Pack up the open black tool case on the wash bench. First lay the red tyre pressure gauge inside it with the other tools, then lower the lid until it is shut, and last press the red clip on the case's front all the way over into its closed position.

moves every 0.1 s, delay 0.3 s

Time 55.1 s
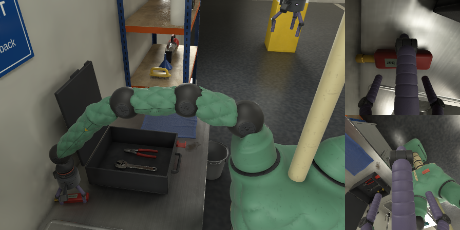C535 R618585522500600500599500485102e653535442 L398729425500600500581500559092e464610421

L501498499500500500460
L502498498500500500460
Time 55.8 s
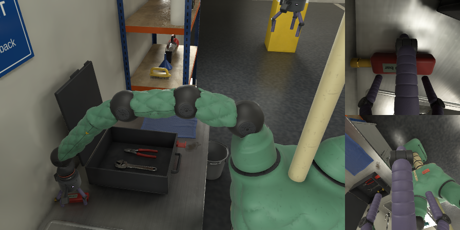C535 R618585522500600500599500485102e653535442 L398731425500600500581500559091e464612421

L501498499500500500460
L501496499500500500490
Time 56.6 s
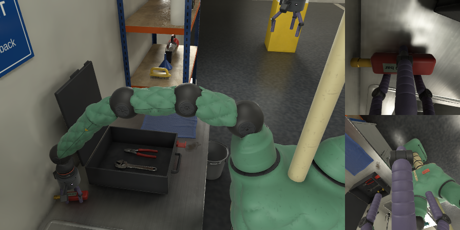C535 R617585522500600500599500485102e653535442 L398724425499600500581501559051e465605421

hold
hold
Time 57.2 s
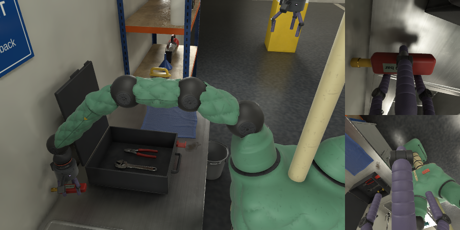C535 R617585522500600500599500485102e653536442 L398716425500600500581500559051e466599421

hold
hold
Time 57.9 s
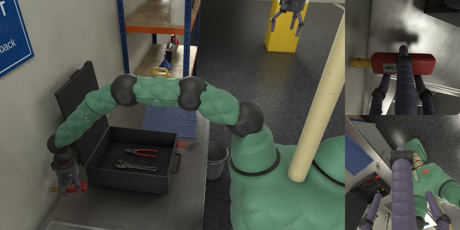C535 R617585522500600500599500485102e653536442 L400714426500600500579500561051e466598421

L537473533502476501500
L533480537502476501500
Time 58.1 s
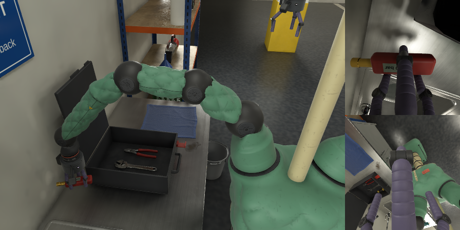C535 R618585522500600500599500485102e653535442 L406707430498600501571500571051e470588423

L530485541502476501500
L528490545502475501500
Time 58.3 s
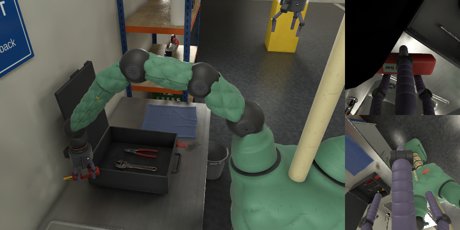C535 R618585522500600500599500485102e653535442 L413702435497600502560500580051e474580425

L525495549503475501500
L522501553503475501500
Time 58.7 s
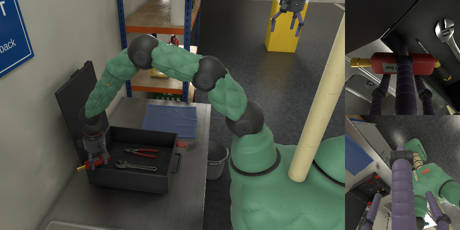C535 R618585522500600500599500485102e653536442 L422698449495600503536500593051e480571430

L514513562502476502500
L511515562502475502500
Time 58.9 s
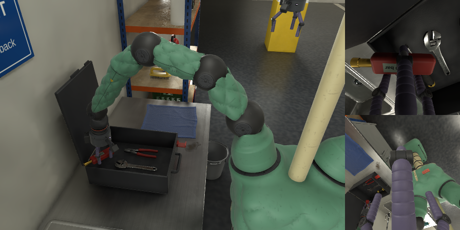C535 R618585522500600500599500485102e653535442 L426698458494600503523498597051e482570434

L509518561503475502500
L507520558503476502500
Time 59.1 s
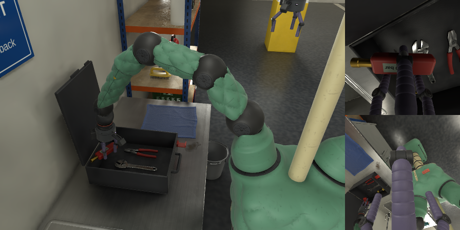C535 R618585522500600500599500485102e653535442 L429701471492600503506498600051e483573441

L506522554503478502500
L505526546502484501500
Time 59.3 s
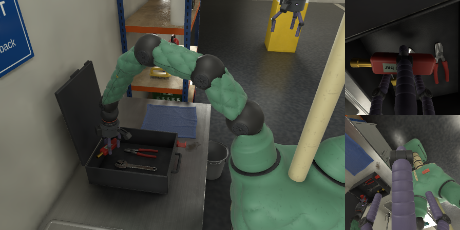C535 R618584522500600500599500485102e653535442 L430703478491600503496497600051e483575443

L504530538501491501500
L503535524
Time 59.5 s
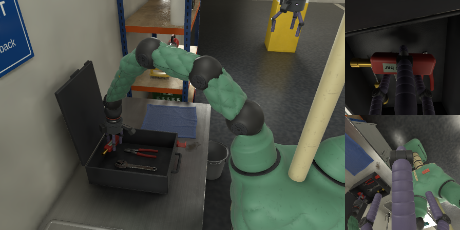C535 R618584522500600500599500485102e653535442 L431707488490599503483496598051e483579449

L501536512
L501532503
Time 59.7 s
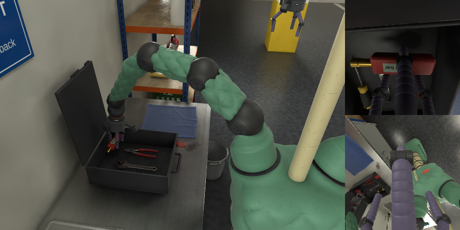C535 R618584522500600500599500485102e653535442 L431712496489599503473495596051e483585454

L501526499
L501520498
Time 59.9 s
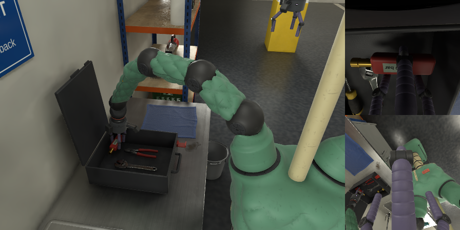C535 R618584522500600500599500485102e653535442 L432718500489599502472495596051e482591458

L501516498500500500512
hold
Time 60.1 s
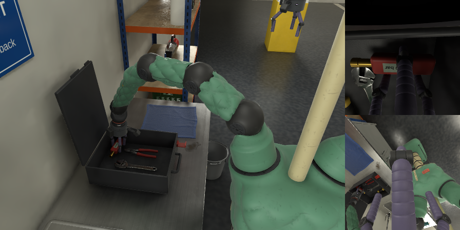C535 R618584522500600500599500485102e653535442 L432724501489599502472495596051e481596459

hold
hold
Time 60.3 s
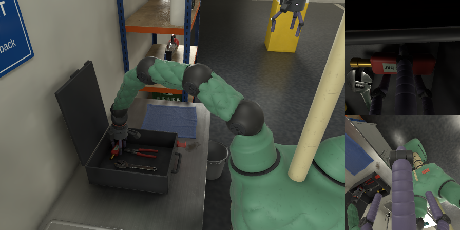C535 R618584522500600500599500485102e653535442 L432727501489599502472494596051e481599460

hold
hold
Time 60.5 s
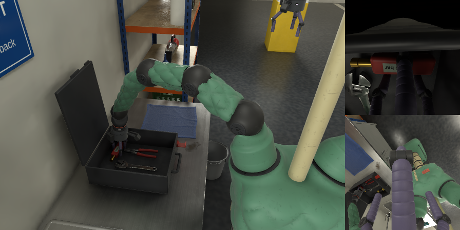C535 R618584522500600500599500485102e653535442 L431729501489599502472495596057e480602460

hold
hold
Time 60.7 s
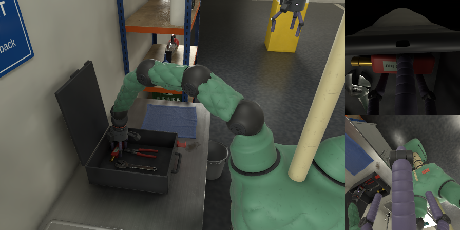C535 R618584522500600500599500485102e653535442 L432729501489599502472495596063e480602460

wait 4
L501481499
L501464499
L501446499
L501438497500500501503
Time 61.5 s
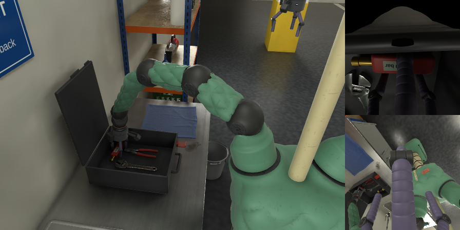C535 R618584522500600500599500485102e653535442 L432729501489599502472495596063e480602460

L501434496500503502500
L500431495498506503505
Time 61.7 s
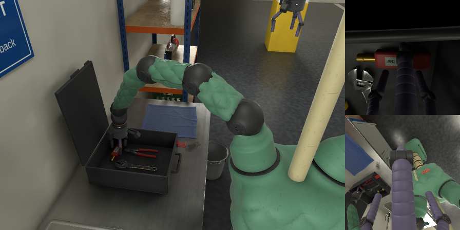C535 R618584522500600500599500485102e653535442 L431721501489599502472494596063e482595459

L499430493497511505500
L498429492495514507505
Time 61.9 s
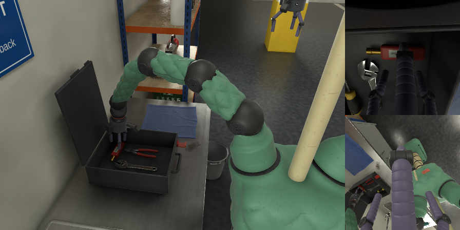C535 R618584522500600500599500485102e653535442 L432713500488599503472494596063e483591458

L497429491495515508500
L497429490495516509500
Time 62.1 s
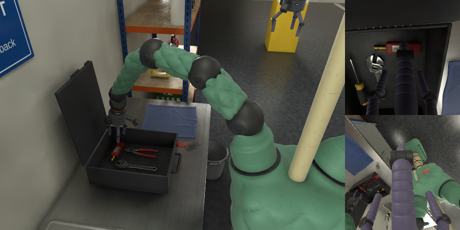C535 R618584522500600500599500485102e653535442 L431702500486599502476494597068e485582456

L497429490495516509500
L497429489495516509504
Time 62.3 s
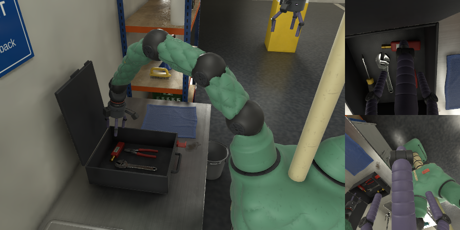C535 R618584522500600500599500485102e653535442 L431691499482598501484496599071e488574453

L496429489495516509500
L495429489495516509500
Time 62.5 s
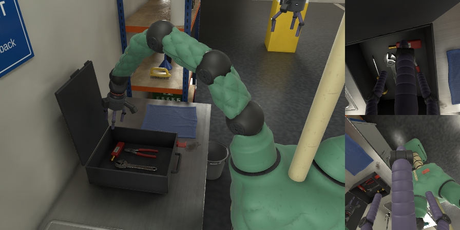C535 R618584522500600500599500485102e653535442 L430680497477597500493498600071e492566450

L494429489495516509500
L493429489495516509503
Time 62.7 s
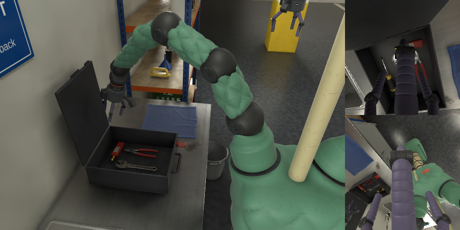C535 R618584522500600500599500485102e653535442 L430668496472596500502501600075e496559447

L491429488494516509500
L489429488494516509500
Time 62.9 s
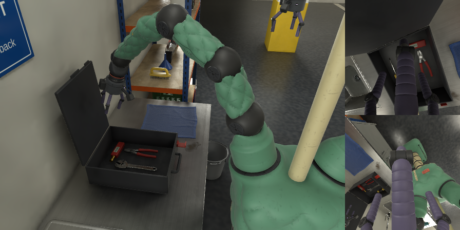C535 R618584522500600500599500485102e653535442 L429657494467594500512504599075e500553443

L486430488494517509500
L482431489495517510500
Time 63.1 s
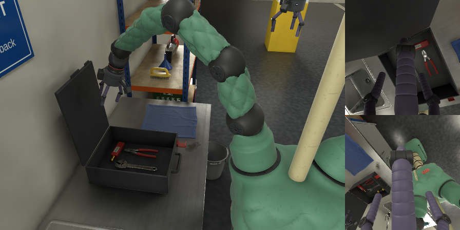C535 R618584522500600500599500485102e653535442 L427646493462593501520507598078e505548439

L476434489495517510500
L470436488495517510500
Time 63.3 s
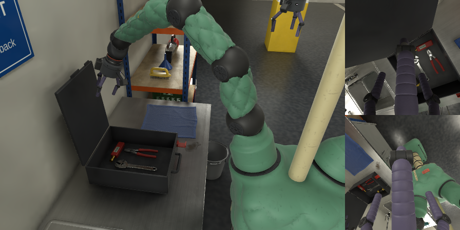C535 R618584522500600500599500485102e653535442 L425634491458591501529512595078e508544435

L463440487495517510500
L460447488495517509500
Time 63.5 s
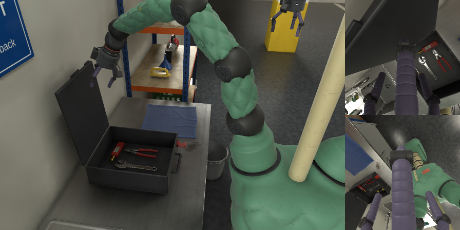C535 R618584522500600500599500485102e653535442 L422624489453588503537516591078e511541432

L470463491496512507500
L483479494
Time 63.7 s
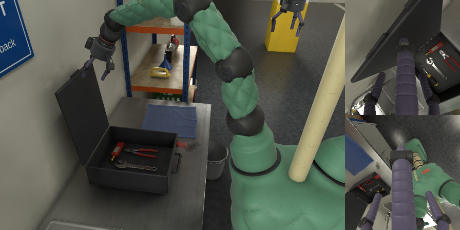C535 R618584522500600500599500485102e653535442 L417613488449586506545521587078e513539430

hold
hold
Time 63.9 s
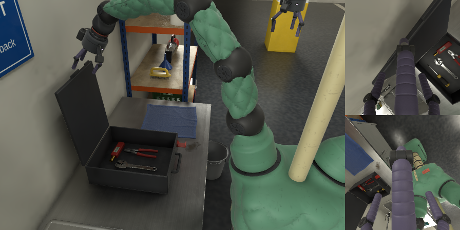C535 R618584522500600500599500485102e653535442 L409604486445583509553527580078e512538429

hold
hold
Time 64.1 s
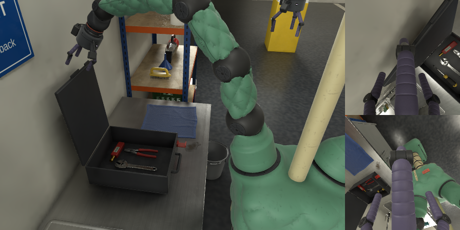C535 R617584522500600500599500485102e653535442 L408603485444582509554528579078e512538429

hold
hold
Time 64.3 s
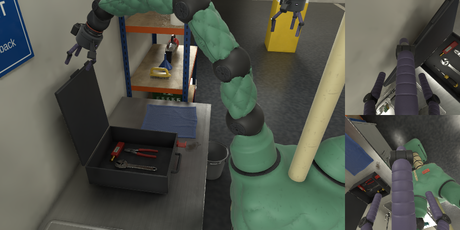C535 R618584522500600500599500485102e653535442 L408602485444582509554528579078e512538429

L501499498
hold
hold
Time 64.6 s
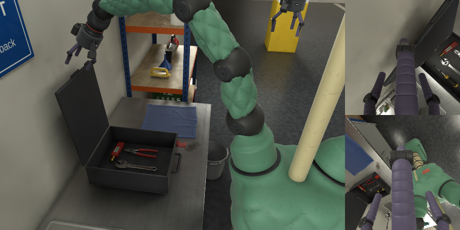C535 R618584522500600500599500485102e653535442 L408602485444582509554528579078e512538429

hold
L494511500500500500494
L486524502500500500488
L480536504
L478537504
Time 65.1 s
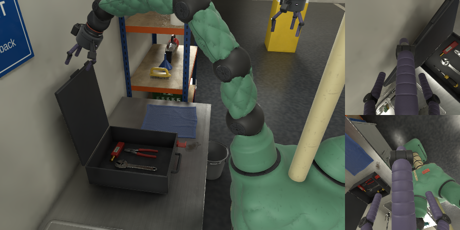C535 R618584522500600500599500485102e653535442 L408602485444582509554528579078e512538429

L484526502
L494513500500501501487
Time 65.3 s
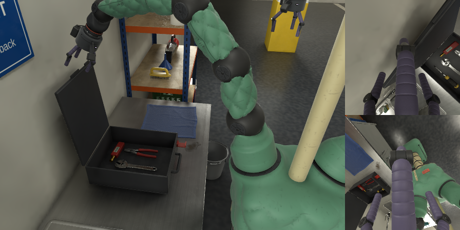C535 R618584522500600500599500485102e653535442 L406605485444582509554528579078e511539430

L512502497501501502500
L528498494501500503500
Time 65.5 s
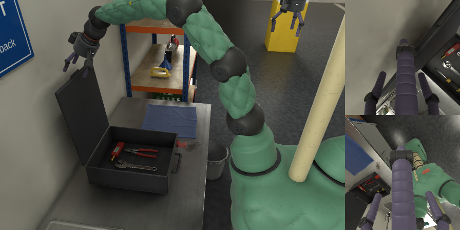C535 R618584522500600500599500485102e653535442 L402612487444582509554528579069e507542432

L541498492501500504500
L549499491501500504497
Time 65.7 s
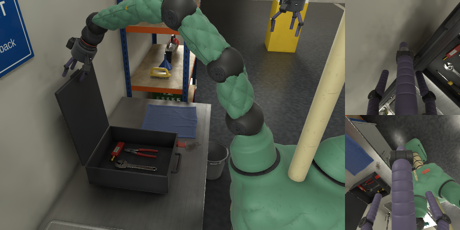C535 R617585522500600500599500485102e653535442 L400616487444582509554528579058e505544433

L555503490501500504500
L559507489501500504497e533482476
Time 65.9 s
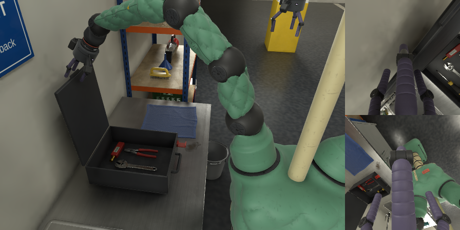C535 R618584522500600500599500485102e653535442 L403616487443581509554529579056e507542432

L561511489501500505500
L561514489501500505497
